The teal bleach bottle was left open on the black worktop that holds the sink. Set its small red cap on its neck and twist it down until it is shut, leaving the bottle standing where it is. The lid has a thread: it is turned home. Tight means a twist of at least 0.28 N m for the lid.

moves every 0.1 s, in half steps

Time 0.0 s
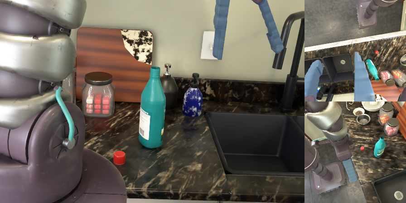C523 R546561468500600500400500497116e515460424

R497496496500500500494
R488506502500496500500
R472522512500488500489
R454540524500478500500
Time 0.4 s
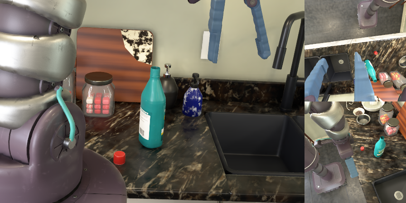C523 R543565470500600500400500491101e514461425

R439556531500470500489
R434562536502468500500
R430564536502468500489
R430564536502468500500
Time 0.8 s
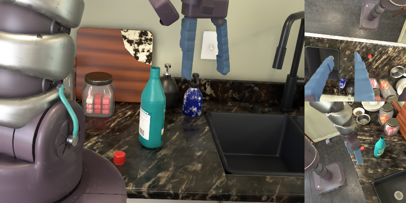C523 R528580478500600499406500467080e509467434

R430566536502466502489
R432564538502466502500
R429566535502468502489
R430566536504468501500
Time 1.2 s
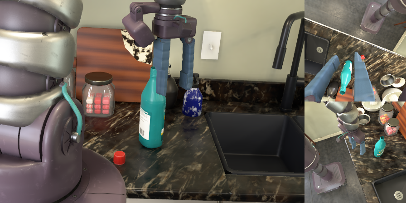C523 R514594487501600499417500445059e502475445

R428568537504466501492
R430568538502466502500
R434570538502468502500
R436572535504468501500
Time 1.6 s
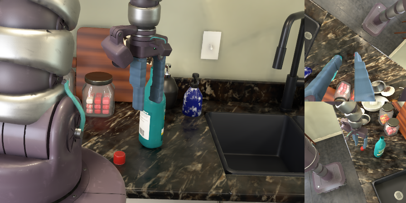C523 R500610496500600498433499426052e494486457

R437576531504466501500
R443580530504466501500
R450584526504466501500
R463582520504470501500
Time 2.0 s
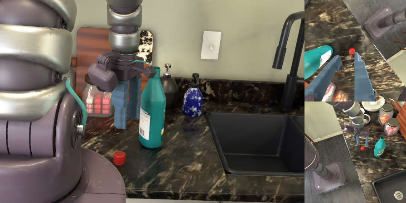C523 R488628502500600499454499411052e486500468

R478570513504476501500
R488558502502480502500
R496540499504486499500
R498520500504492499500
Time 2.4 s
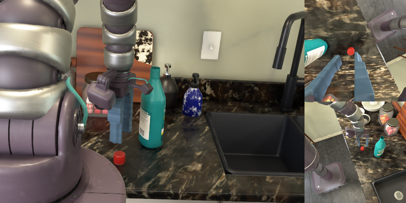C523 R486640503500600499466499406052e484511473

R500506498
hold
hold
hold
hold
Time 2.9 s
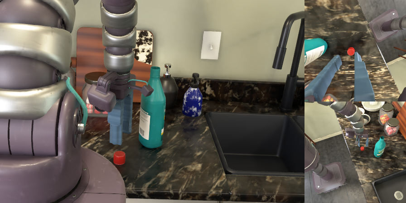C523 R486640504500600500467500406052e485512473

hold
R499494496
hold
R497496496
R497498496
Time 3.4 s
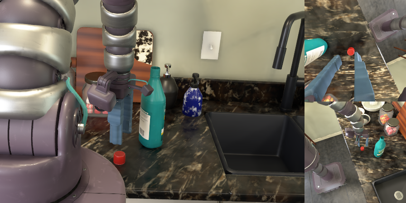C523 R486640503500600500467500406052e485511472

hold
R500500498
R500516498
R497534496
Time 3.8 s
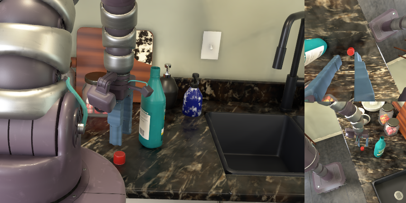C523 R486642503500600500467500406052e485513473

R497548496
R500552498
R500546500
R500536500
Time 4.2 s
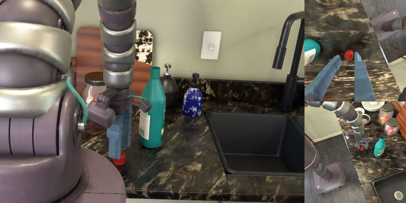C523 R486653503500600499467499406052e484522476

R500522500
R500510502502500500491
R501502504502500500500
R501500506
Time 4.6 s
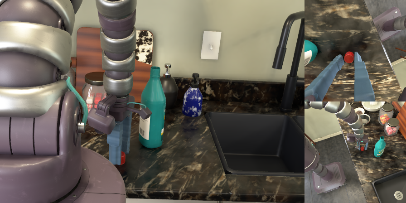C523 R486657504500600500467499406043e484526477

R501498504502500500460
R500496500502500500460
R500496498500500500465
hold
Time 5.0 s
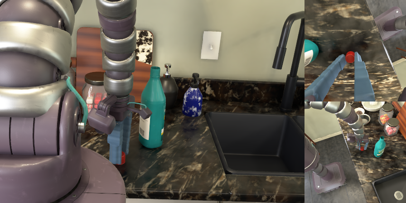C523 R486657504500600500467500406034e484526477

hold
hold
R504476501500492498500
R507452507499482496500
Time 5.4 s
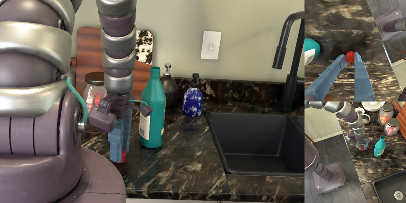C523 R487654505501600500471500404034e484525477

R510426510499472496500
R513414516499466496500
R516408517497464495500
R516406517497464495500
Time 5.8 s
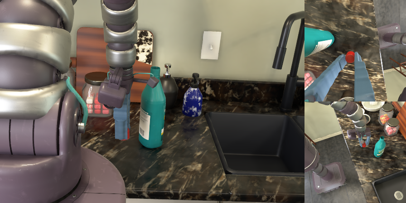C523 R490636508504600501495501400034e484511474

R516408517499464494500
R515408515498462492500
R514406518498462492500
R514408518497464495500
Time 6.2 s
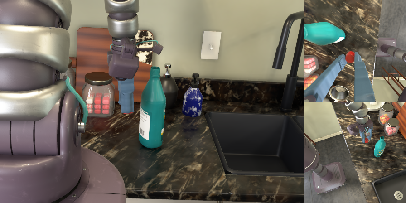C523 R493616512508600503523501403034e483498469

R518408519499464494500
R521406522501462494500
R522408526501462494500
R524414530501464494500
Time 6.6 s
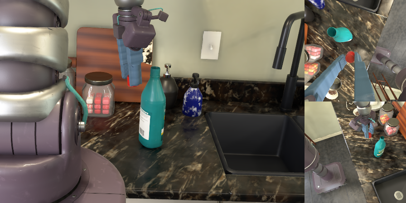C523 R498597517511599506549500413034e484487464

R530420539503464493500
R535428544503464495500
R538448545503468495500
R537472542503474495500
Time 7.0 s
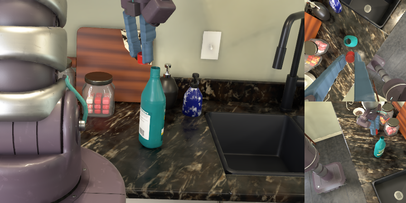C523 R506584526510599511569501428034e485483465

R527492535505480493500
R519500525505486495500
R511498512
hold
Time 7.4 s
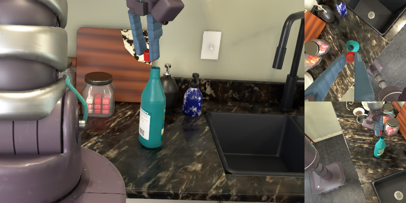C523 R510584531512598514575500434034e486486467

hold
R498496498
hold
hold
hold
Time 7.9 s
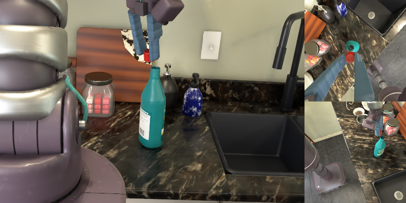C523 R510584531512598514575500434034e486486467

hold
R500498498
R502502502
R503504504
R503506504
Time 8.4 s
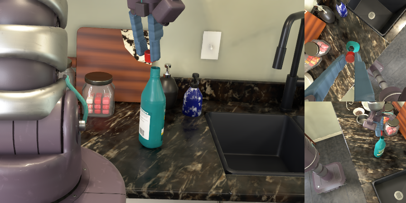C523 R511585532512598514575500434034e487487468

R502506502
R504506501
R504506501
R505506503
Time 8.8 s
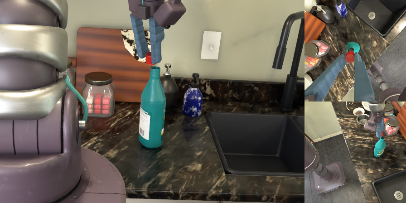C523 R512587533512598514575500434034e487489469

R505504503
R505504503
R505504503
R505504503
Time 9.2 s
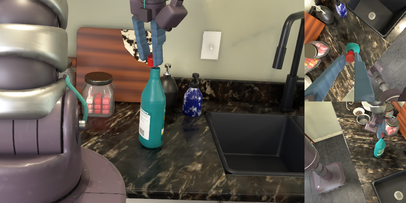C523 R513589534512598513575500434034e487491471

R503502504
R503502504
R503504504
R502506502
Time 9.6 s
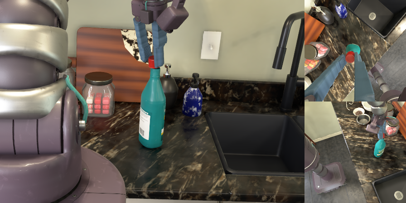C523 R514590536512598514575500434034e488493472

R502506500
R502504500
R502500502
R502500502
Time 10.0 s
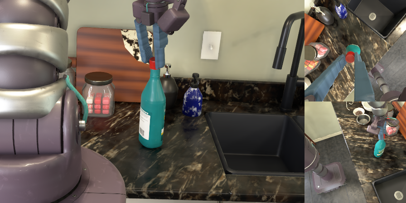C523 R515591536512598514575500434034e488494473

R502504500498500500500
R500506498495500503500
R500506498491500508500
R500504500489500508500
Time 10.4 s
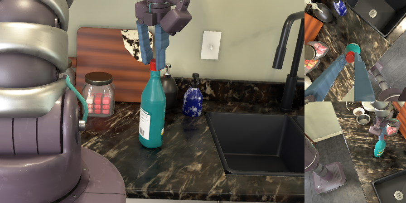C523 R515593536507599508575500434034e488498476

R500508498489500508500
R498508498489500508500
R495510497491500508500e516544527
R496510499495498505500e516528517
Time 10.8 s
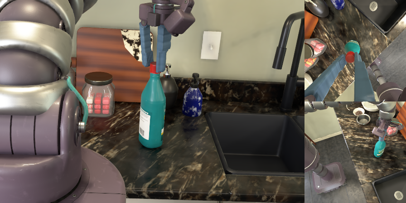C523 R515595536502600501575499434034e491508483

R497508495e510518510
R497500496500500502500e505510505
Re501508506
R498494498
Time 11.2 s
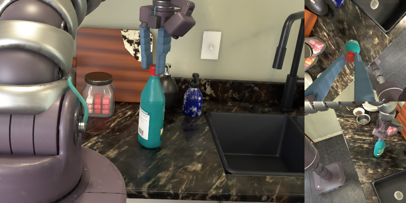C523 R515597536500600500575500434034e492510483

hold
R498498498
R500506500e507506505
R500510498500512500500e513502504
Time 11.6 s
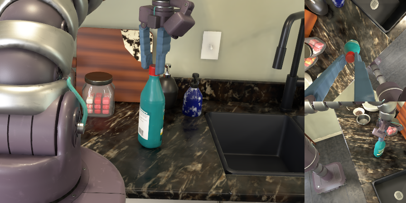C523 R515597536500600500575500433034e492510484

R499512494500530500500e508498500
R495514493500550500500e496504501
R488514490500566500500e484508499
R486514491500574500500e480512502
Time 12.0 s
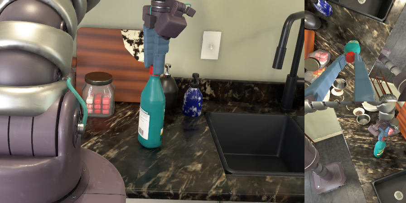C523 R513597536500600501543501410034e491509483

R484514491498578500500
R486514493498578500500
R487514495500578500500e484514503
R487514496500578500500e491510504
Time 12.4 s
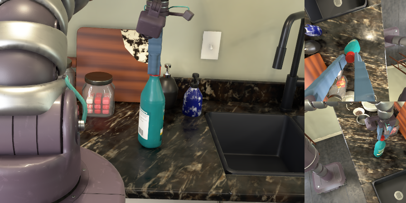C523 R510597536501600501486501401034e487510483

R489512498500580502500e491518506
R492512500500578502500e497512507
R490512502500580502500e504504507
R493512504500580502500e503508505
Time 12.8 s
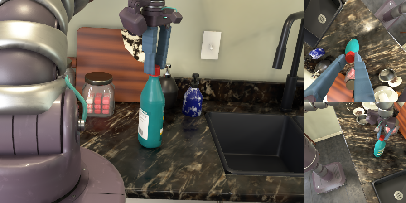C523 R508597537501600500434501425034e486511484

R495512503500578502500e507508507
R493512505500578502500e505510507
R495514505500578502500e507512507
R497512505502574500500e503510505
